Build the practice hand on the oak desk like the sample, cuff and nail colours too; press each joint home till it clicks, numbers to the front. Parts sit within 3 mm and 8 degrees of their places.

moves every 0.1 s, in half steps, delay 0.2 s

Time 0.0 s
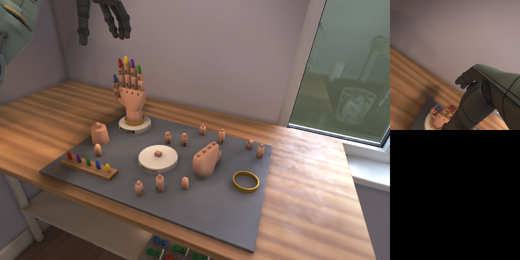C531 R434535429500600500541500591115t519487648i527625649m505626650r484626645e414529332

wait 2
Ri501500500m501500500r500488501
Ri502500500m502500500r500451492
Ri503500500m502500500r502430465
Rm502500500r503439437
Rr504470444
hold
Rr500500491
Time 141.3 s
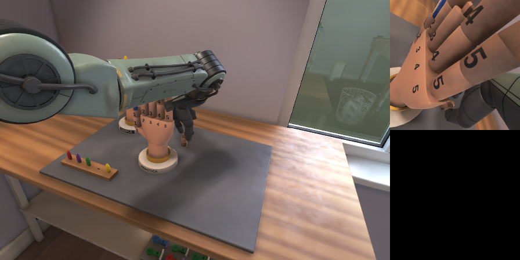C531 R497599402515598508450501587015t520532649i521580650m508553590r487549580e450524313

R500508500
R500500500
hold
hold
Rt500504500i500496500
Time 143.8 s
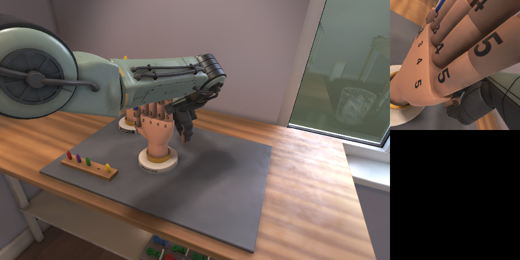C531 R497598403515598508450501586003t519540648i521572650m508553577r487550568e450523314

R509402472
R507402466499506503500
R505404461499510503500
R498414461501518502500
R491426465501528502500
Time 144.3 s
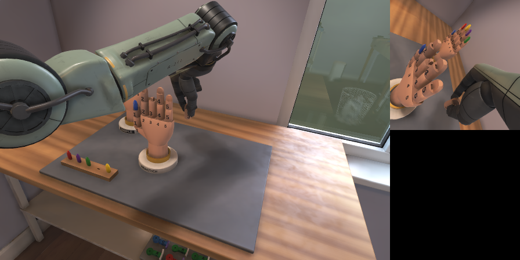C531 R499572395515598508452500588004t520540648i521572650m508554576r487551567e449529308

R485432467501534502500
R478434470500538500500
R465438474500542500500
R455440476501544502500
R443448484501544502500
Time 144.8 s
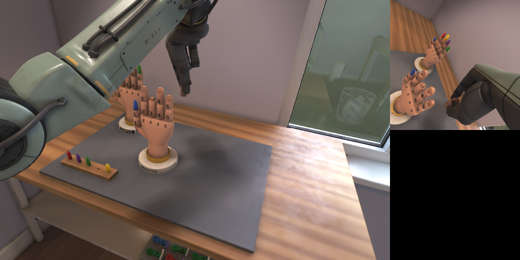C531 R495551386518598505480498598004t520540648i521572650m508554576r487551567e444536302

R432462490502542499500
R440488498500534500500
R453512503500524500500
R471536504500516500500
R487548501500508500500
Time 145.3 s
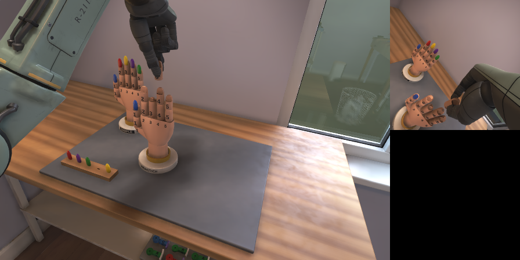C531 R480542383518598501517496598004t520540648i521572650m508554576r487551567e431543302

R496544500498504501500
R500532500
R500516500
hold
hold
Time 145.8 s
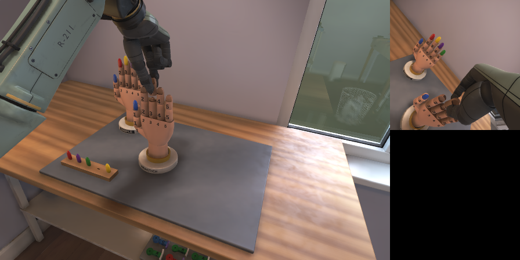C531 R477552383518598499524497597004t520540648i521572650m508554576r487551567e425548298

hold
R500500500502498499500
R500502500503496501500
R500504500501496502500
R500506500
R500508500
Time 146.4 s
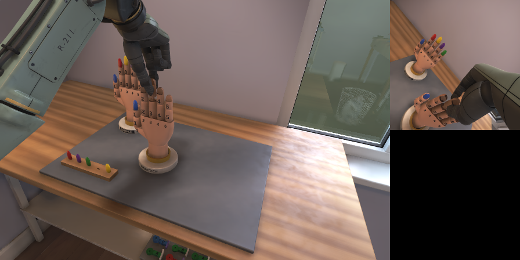C531 R477553383518598500522496597004t520540648i521572650m508554576r487551567e424549297

R500510500
R500510500
R500510500
R500512500
R500516500
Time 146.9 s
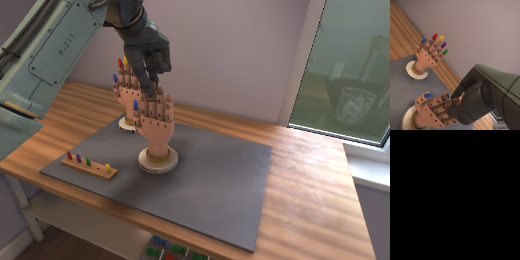C531 R477554383518598501521496598004t519540648i521572650m508554576r487551567e424549296

R500518500
R500518500t505521493r500501500
R500514500
hold
hold
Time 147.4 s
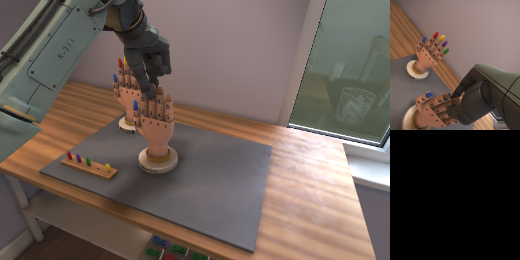C531 R477556383518598501521495598004t519540648i521572650m508554576r487551567e424550295

R500506500t502511497i502489496
R500500500t499500500i500499500
R501500502t500499500i500501500
R500496500
R500486500t501500500i500501500
